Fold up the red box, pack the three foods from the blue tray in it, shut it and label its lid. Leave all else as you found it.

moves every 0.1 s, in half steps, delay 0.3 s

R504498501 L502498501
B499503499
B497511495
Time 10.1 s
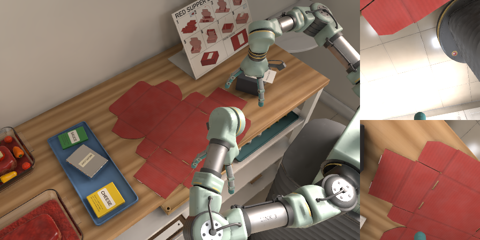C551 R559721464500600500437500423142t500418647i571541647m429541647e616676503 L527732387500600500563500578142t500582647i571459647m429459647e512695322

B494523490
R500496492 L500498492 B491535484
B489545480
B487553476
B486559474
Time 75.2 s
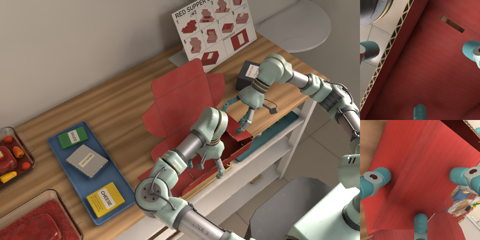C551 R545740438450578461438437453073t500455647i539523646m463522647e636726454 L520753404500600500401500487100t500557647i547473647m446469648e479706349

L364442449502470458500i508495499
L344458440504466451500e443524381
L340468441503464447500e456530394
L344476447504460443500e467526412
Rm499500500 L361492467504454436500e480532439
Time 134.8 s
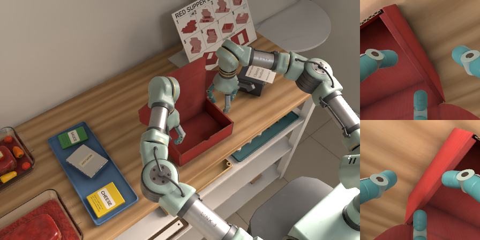C551 R537738462500600500420500440058t500462647i532519646m468518646e605690446 L484738421500600500420500440066t500548647i532482647m467482647e484689351

R504520499 Lt500495500
hold
Ri502500502 L499516498
Rm500501502
Rm500501502
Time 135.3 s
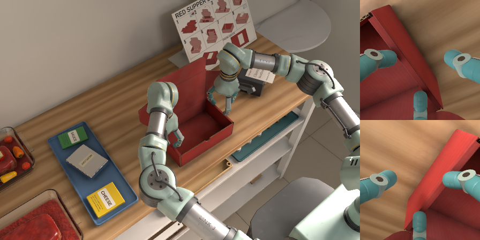C551 R537741461499600500420499440059t500462647i532519645m467519646e606692447 L483741421499600502420500440060t500539647i533481647m467482646e482692350

Li500502500
hold
R506504498t500496500i506502502m495503502 L498484494t500508500i509498500m492498500
R509476495i506503502m494504502 L498456488t500517500i518493500m483493500
R531456484i507503502m493504502 L497436461500498500500t500523500i528487498m473487498
R561446467m494503501 L495432422500494500500i519490499m481490499
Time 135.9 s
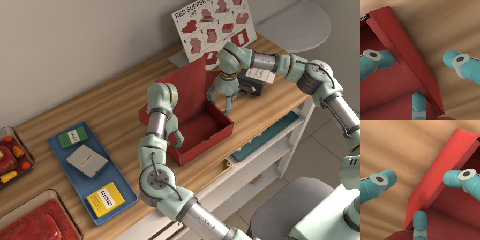C551 R537741462498600499420498440059t500462647i533519646m468519646e606692447 L483743421500600500420500440062t500538647i533479647m467479647e482693350

R594448451i500500499m500499499 L494440383500492500500i507495499m493495499e448478403
R610456442i498499499 L492448362500490500500i498500500m501500500e443488386
R616462440i498499499e599496523 L489454357500490500500
R614466441 L487458360500490500500
R614468443499500498500 L487460360498490499500
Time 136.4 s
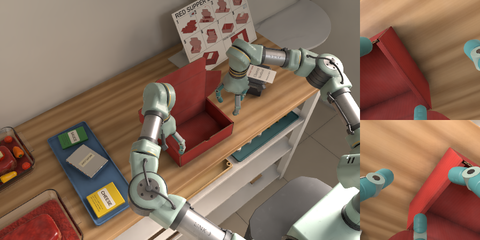C551 R547733457500600500420500440070t500458647i538522647m462522648e614688449 L481732408499600500422500438113t500562647i557468646m443468646e477687341

R614468443 L487458360498490499500m501500500
R616466440 L489456357498490499500
R616466440 L489456357500490500500
R616466440 L489458357500490500500
R614466443 L489458359499490498500
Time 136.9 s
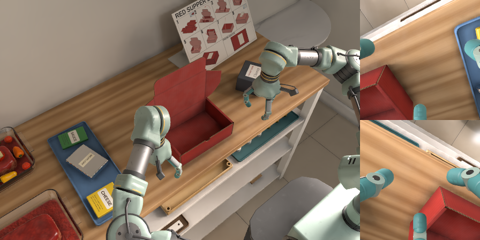C551 R570726445500600501420500440068t500458647i537521647m463521647e636686453 L478724379499600500426500432110t500563647i555469646m445468646e468684315

R594472453 L490466384498492499500
R560482470 L495478428
L499490469
hold
hold
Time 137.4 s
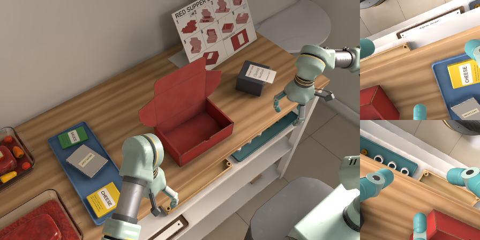C551 R592720433500600501420500440068t500458647i537521647m463521647e655685451 L475716352500600501431500427110t500563647i555469646m445468646e467682288

hold
R503498497
hold
R503498497 L503496497
R503498497
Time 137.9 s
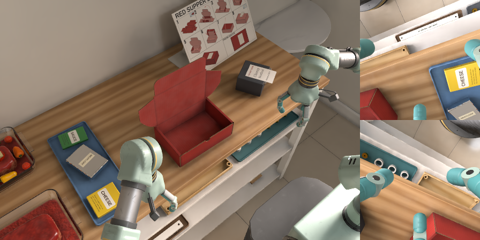C551 R594720433501600500420500440068t500458647i537521647m463521647e657685451 L475715350500600500431500427110t500563647i555469646m445468646e468682285

hold
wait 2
B503502496
B511509485
L500498500 B522519469
B534528453
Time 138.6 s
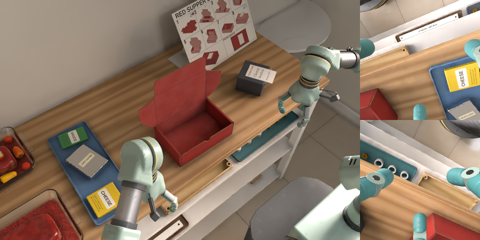C551 R594720432501600500420500440068t500458647i537521647m463521647e657685451 L475715350500600500431500427110t500563647i555469646m445468646e468682285

B543534442
B548537436
B548538435
B545535439
B538530448
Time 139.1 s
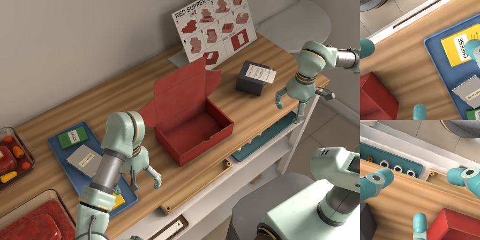C551 R591720437501600500412501452068t500458647i537521647m463521647e656685447 L461715373500600500422500438110t500563647i555469646m445468646e448682306

B528522461
B516513477
hold
hold
hold
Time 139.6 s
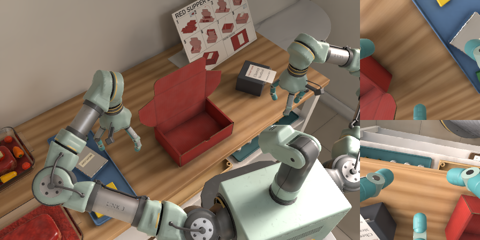C551 R588720445501600500405501469068t500458647i537521647m463521647e655685441 L449716404500600499412500453110t500563647i555469646m445468646e422682344

hold
hold
hold
hold
hold
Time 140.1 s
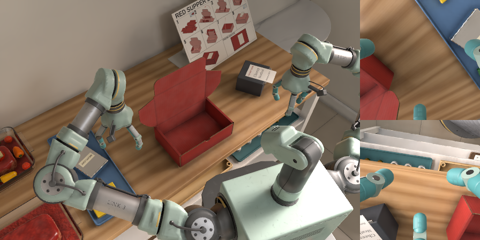C551 R590720444500600500405500470068t500458647i537521647m463521647e655685441 L450715405500600500411500454110t500563647i555469646m445468646e421682347

hold
L463520503502530499500t500506499i504497500m496498500
L424546510502560499500t500506499
L388568517503586497500t500504500
L380572517503594497500
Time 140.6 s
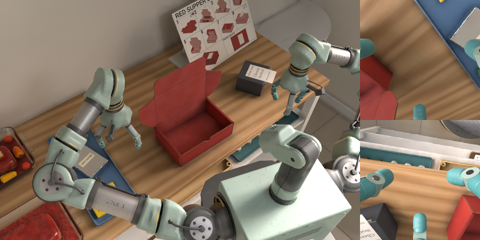C551 R589720445501600500405500470068t500458647i537521647m463521647e655685441 L449715406500600500411500454111t500563647i555469646m445468646e421682347

R499498498 L377572516504596499500
L379570515504596499500
L381570515504596499500
L388566515504592499500
L419548510504566501500
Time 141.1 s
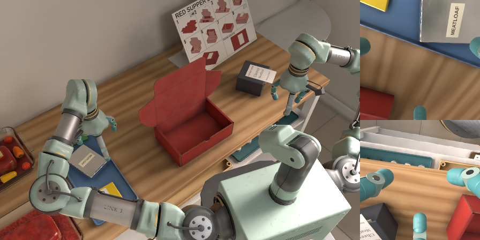C551 R589720445501600500405501470068t500458647i537521647m463521647e655685441 L427729410503600501401502512120t500568647i559466646m441466646e418688342

L456524505
hold
L499498498501504502500
L504496499
hold
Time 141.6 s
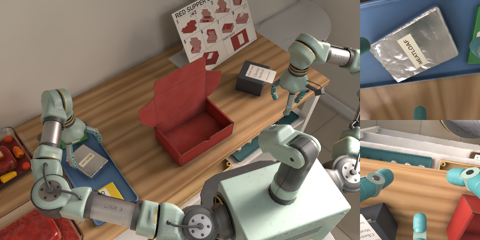C551 R589720445501600500405501470068t500458647i537521647m463521647e654685441 L409740412505600502418503557120t500568647i559466646m441466646e418691342

hold
hold
hold
L504496501
hold
hold
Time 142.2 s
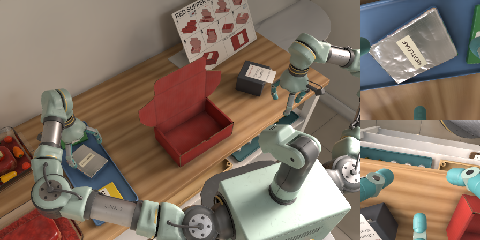C551 R589720445501600500405501470068t500458647i537521647m463521647e654685441 L409740413504600501419502558120t500568647i559466646m441466646e418691342

hold
hold
L501520498500498500500
L501544496
L498560494
L498558494500498500500
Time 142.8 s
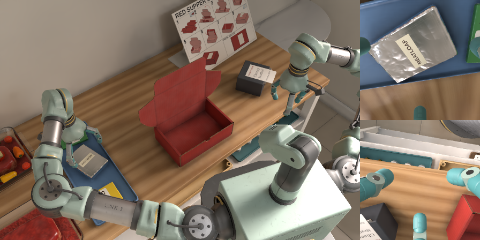C551 R589720445501600500405501470068t500458647i537521647m463521647e654685441 L409740413504600501419502558120t500568647i559466646m441466646e418691343

L501548496
L503538497
L503532497
L503528497
L502518499
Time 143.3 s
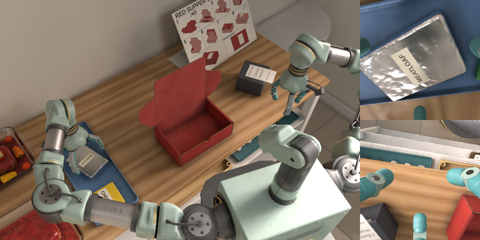C551 R589720445501600500405501470068t500458647i537521647m463521647e654685441 L409751412504600501418503557120t500568647i559466646m441466646e417696342

hold
L502500499
hold
hold
Lt500492500i495503500m505503500
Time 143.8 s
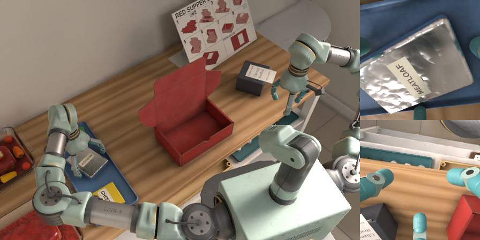C551 R589720445501600500405501470068t500458647i537521647m463521647e654685441 L409756412504600501418503557120t500568647i559466646m441466646e417699341

hold
Li495503500m505503500
Lt500499500i495503500m505503500
Li495503500m505503500
Lt500499500i495503500m505503500
Lt500497500i499500500m501500500
Lt500496500
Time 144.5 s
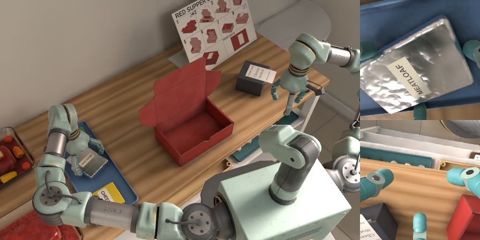C551 R589720445501600500405501470068t500458647i537521647m463521647e654685441 L409756412504600501418503557105t500561647i552470646m448470646e417699341

Lt500501500i498501500m502501500
Lt500498501i493504501m507504501
Lt500494500i488507500m512507500
Lt500492500i487507500m513507500
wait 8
L501484498502498499500
L505460494502494499500
L513436481500478500500
L532420459500454500500
L549416441500430500500
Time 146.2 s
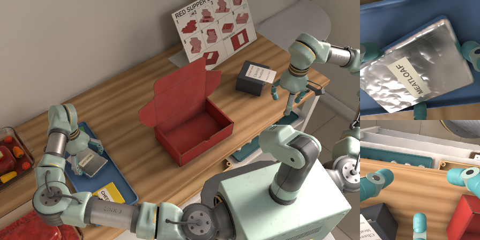C551 R589720445501600500405501470068t500458647i537521647m463521647e654685441 L409755412504600502418503557100t500558647i550471646m450472646e417699341

L561418432500416500500
L580428440500412500500
L604442458500414500500
L632458479500418500500
L651472496499422498500e503484539
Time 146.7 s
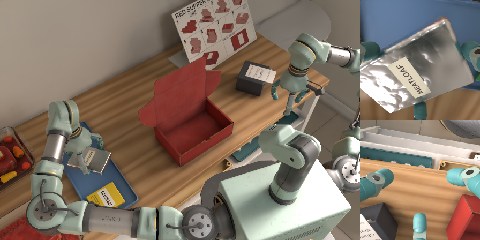C551 R589720445501600500405501470068t500458647i537521647m463521647e654685441 L416740403503600504402502520099t500559647i550472646m450472646e416696333

L664482509499428498500e507476565
L666488519499432498500e511476591
L664490532499442498500
L657492551499456498500
L651494572499472498500
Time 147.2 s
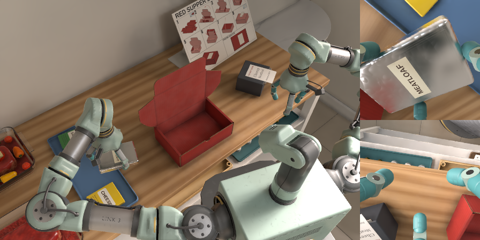C551 R589720445501600500405501470068t500458647i537521647m463521647e654685441 L444734400500600505406502465099t500558647i550472646m450472646e417694334

L643496588
L639496596
L634496600501498498500
L632498600
L630498601
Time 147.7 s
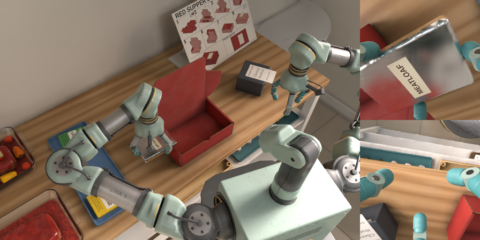C551 R589720445501600500405501470068t500458647i537521647m463521647e654685441 L475733413498600504418501442099t500558647i550472646m450472646e423690362

L616516588
L592542569
L559570545
L530586522
L511584509
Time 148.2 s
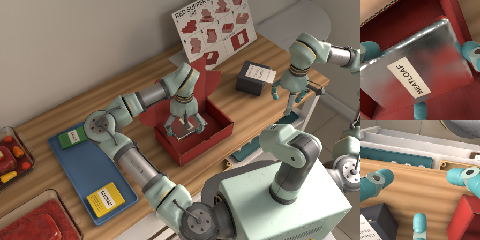C551 R589720445501600500405500470068t500458647i537521647m463521647e654685441 L499733432499600504419501442099t500558647i550472646m450472646e442688391

L502574499
L499558498
L499544498
L499530498
hold
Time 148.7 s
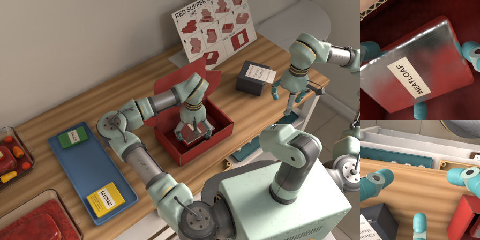C551 R589720445500600500405500470068t500458647i537521647m463521647e655685441 L507751438499600504419502442099t500558647i550472646m450472646e448699399

hold
hold
hold
hold
hold
L497498497
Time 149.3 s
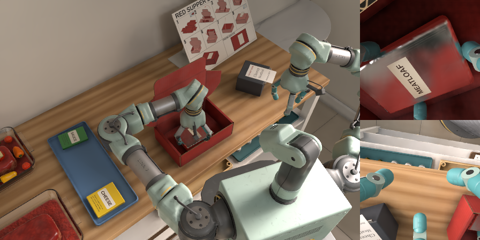C551 R589720445500600500405500470068t500458647i537521647m463521647e655685441 L507756438499600504419502442099t500559647i550472646m450472646e447703399

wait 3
L499498496t500495500i492505500m508505500
Lt500498500i497502500m503502500
Lt500501500i501500500m499499500
Lt500502500i502499500m498499500
Lt500503500i503498500m498498500
L499498498t500504500i503498500m497498500
Lt500504500i505497500m495496500
Lt500503500m496497500
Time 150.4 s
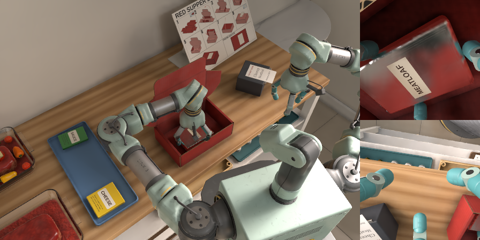C551 R589720445500600500405500470068t500458647i537521647m463521647e655685441 L506756438499600504419502442104t500560647i552471646m448471646e447704399

hold
Lt500501500i501499500
hold
hold
hold
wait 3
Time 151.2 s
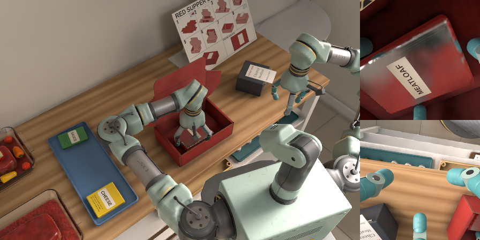C551 R589720445500600500405500470068t500458647i537521647m463521647e655685441 L506756438499600504419502442115t500565647i557467646m443467647e447704399

L499466498t500503500i502498500m498499500
L499430496498500499500
L494390495496500499500i502499500
L485374484491500498500
L450392459
L414426428
L381464404
L367484392
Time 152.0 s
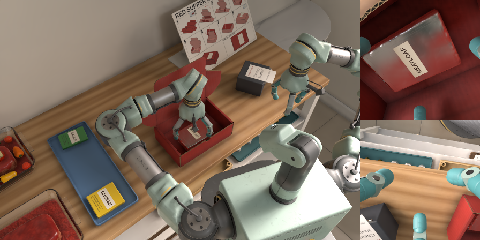C551 R589720445500600500405500470068t500458647i537521647m463521647e655685441 L506743438500600502419501442120t500568647i559466647m441466647e447694398

L364494388498500501500
L366496388
L369498389498504501500
L371500390498512501500
L378506393498532501500
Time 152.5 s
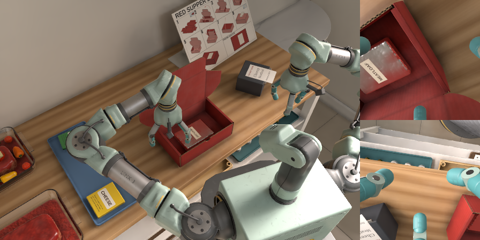C551 R589720445500600500405500470068t500458647i537521647m463521647e655685441 L483733420500600501419501442120t500568647i559466647m441466647e430689376

L387510394499554502500
L401516400499574502500
L414520407501586502500
L422522413500592500500
L425522416498594501500
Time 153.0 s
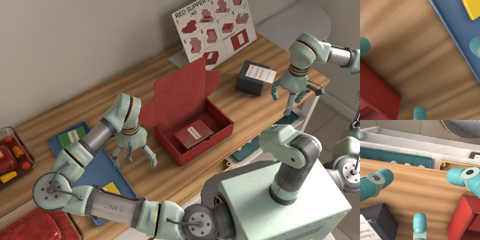C551 R589720445500600500405500470068t500458647i537521647m463521647e655685441 L457734398500600500411500454120t500568647i559466647m441466647e418692342

L423522417498594501500
L428520421499590502500
L449514442501564502500
L474506468501536502500
hold
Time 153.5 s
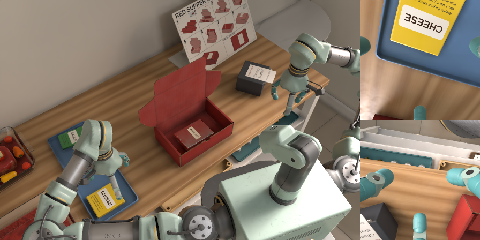C551 R589720445501600500405500470068t500458647i537521647m463521647e654685441 L439739380501600500401501515120t500568647i559466647m441466647e417700316

hold
hold
hold
L503498497
L501502498
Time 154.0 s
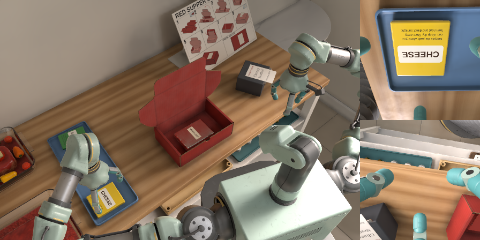C551 R589720445501600500405501470068t500458647i537521647m463521647e654685441 L432741373500600500409500542120t500568647i559466647m441466647e418705308

L501526498500502500500
L499552498500504500500
L499564496
L499562496
L499548498
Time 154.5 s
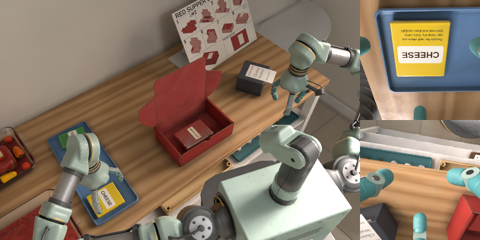C551 R589720445501600500405501470068t500458647i537521647m463521647e654685441 L432742373500600500409500542120t500568647i559466647m441466647e418705307

L499536502
L498526507
L496520507
L497514505
L499506502
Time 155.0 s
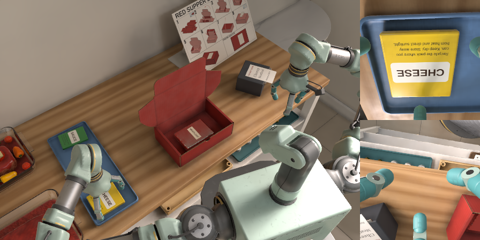C551 R589720445501600500405501470068t500458647i537521647m463521647e654685441 L432754373500600500410500544120t500568647i559466647m441466647e419708305

hold
hold
hold
hold
hold
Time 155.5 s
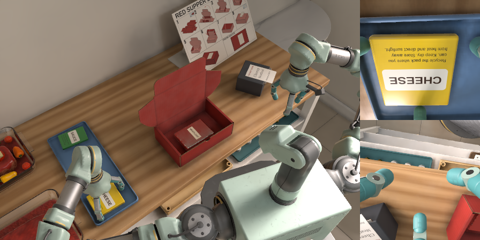C551 R589720445501600500405501470068t500458647i537521647m463521647e654685441 L431758374500600500410500544120t500568647i559466647m441466647e419708305

L504496499
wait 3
L502496499t500494500i496502500m504502500
hold
Li495502500m504502500
Li501500500m504503500
Lm504503500
Lt500499500i502499500m505503500
Lt500497500m500499500
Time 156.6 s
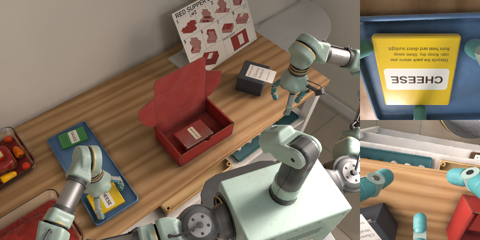C551 R589720445501600500405501470068t500458647i537521647m463521647e654685441 L431757374500600500410500544111t500563647i556468646m445468647e419708305

Lt500497500
Lt500497500
Lt500498500
Lt500498500m499500500
hold
Lt500499500
Lt500502500i497502501m503502501
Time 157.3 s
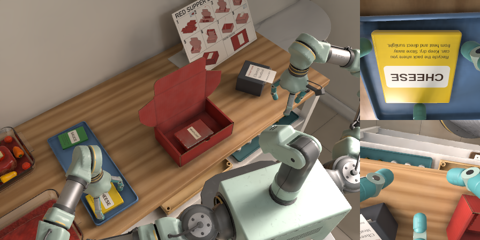C551 R589720445501600500405501470068t500458647i537521647m463521647e654685441 L431757374500600500410500544108t500558647i557467646m447469647e419708305

Lt500498500i492505501m508505500
Lt500499500i496502500m504502500
Li501499500m499499500
Lt500501500i498501500m502501500
Lt500496500i492505501m508505500
Lt500494500i489507501m511507500
hold
Lt500492500i490506500m510505500
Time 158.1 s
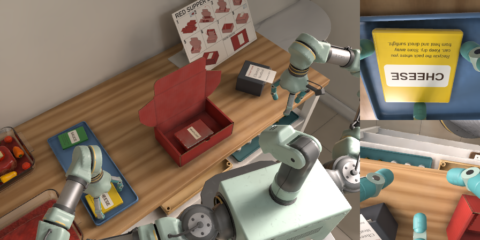C551 R589720445501600500405501470068t500458647i537521647m463521647e654685441 L431757374500600500410500544103t500558647i554469647m450471647e419708305

hold
hold
Lt500492500m509505499
Li491506500
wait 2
L502492499
L504472499
L507444502
L518408511
L533386528500498500500
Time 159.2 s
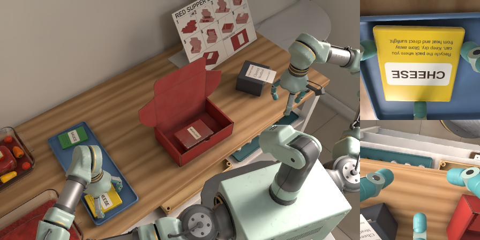C551 R589720445501600500405501470068t500458647i537521647m463521647e654685441 L431757374500600500410500544098t500557647i552470647m453474647e419708305

L562396554e486440594
L589422582500496500500e488428620
L610452601e497422643
L620472608e505436655
L625484611500498500500i491507500m508504500e516448664
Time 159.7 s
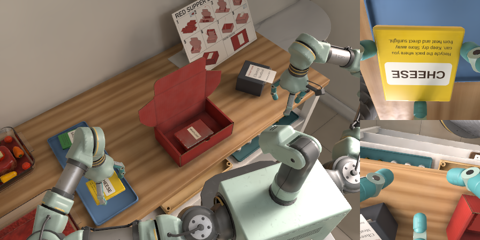C551 R589720445501600500405501470068t500458647i537521647m463521647e654685441 L437739380500600500410500543098t500557647i552470647m453474647e417702313

L627490610e528460669
L628494608
L632496605
L633498602
L635498602501500498500
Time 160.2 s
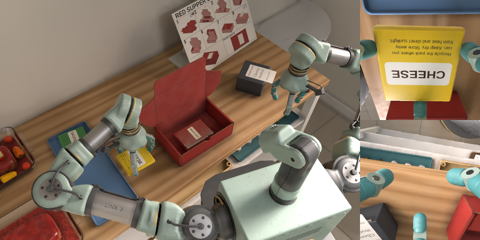C551 R589720445501600500405501470068t500458647i537521647m463521647e654685441 L461734402499600500409499542098t500557647i553470647m454474647e419689345

L632498600
L632498600
L627506596
L616518588
L586546564i491507500m507505500
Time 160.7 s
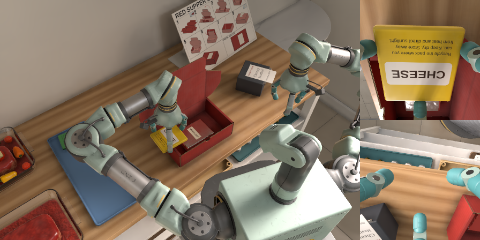C551 R589720445501600500405501470068t500458647i537521647m463521647e654685441 L489734424500600499409500541098t500557647i553470647m454473647e432685378

L551568539
L521576515
L506568505
L499552498
L499540496
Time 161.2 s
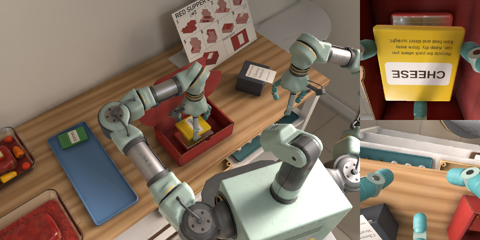C551 R589720445500600500405500470068t500458647i537521647m463521647e654685441 L508742439500600499409500541098t500557647i552471647m453474647e450688399

L499524496
hold
hold
hold
Lt500496500i496504500m503502500
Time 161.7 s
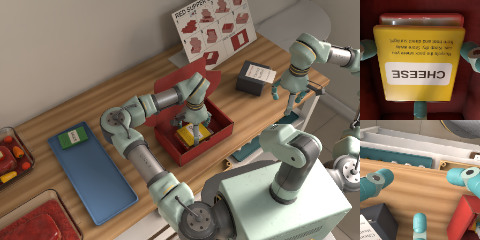C551 R589720445500600500405500470068t500458647i537521647m463521647e655685441 L509752439500600500409500541098t500557647i552471647m453474647e450696401

Lt500499500i500500501m501500500
Lt500502500i501499500m499499500
Lt500503500i502499500m498499500
Lt500504500i503499500m496498500
Lt500506500i506497500m491495500
Li504497500m492495500
Li500499500
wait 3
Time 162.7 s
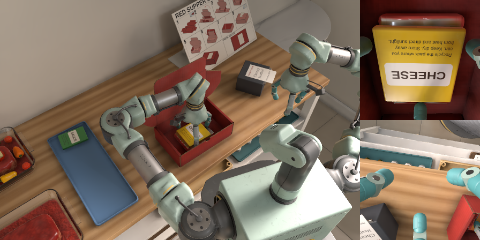C551 R589720445500600500405500470068t500458647i537521647m463521647e655685441 L509753439500600500409500541114t500565647i559467647m445469647e450696401

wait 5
L497498497
hold
hold
hold
L499498498
hold
hold
L501466498t500493500i494503500m504502500
L501432496i492505500
L488396487i497502500
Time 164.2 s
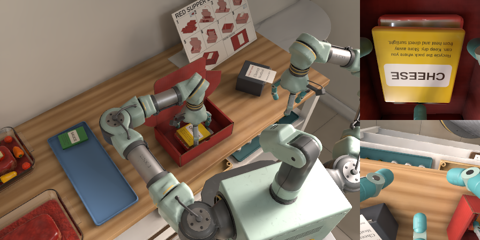C551 R589720445500600500405500470068t500458647i537521647m463521647e655685441 L508753439500600500409500541115t500565647i557467647m443468647e449696400

L469386472t500499500i497502500m504502500
L429412444m504502500
L396448416t500499500
L371480397t500501500i500500499m501500500
L362492389t500497500i495503500m505503500
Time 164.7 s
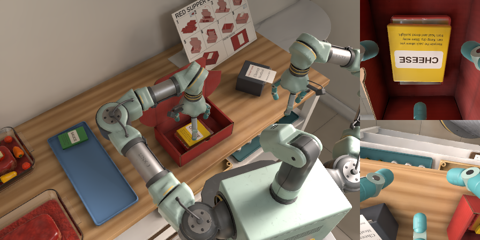C551 R589720445500600500405500470068t500458647i537521647m463521647e655685441 L506737437500600500409500541102t500559647i551471647m448470647e449687398

L362496387t500498500i499500500m501501500
L362496389498498501500t500496500i496502500m504502500
L359498400498494501500t500499500i501499500m499499500
L357500420498488501500
L354504458498478501500t500501500i502499500
